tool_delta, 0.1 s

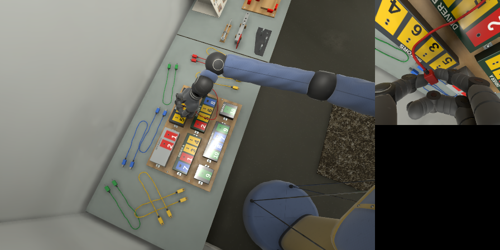R -91 1039 421, -44 89 -8, 35 9 -93, 0, tips 0 -27 169, 15 2 169, -15 -26 118. Base. Camera 2005, -5 95 32, 100 5 0

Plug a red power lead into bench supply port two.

R499496511492501521500t500506498i500488493m500501500 B500500500
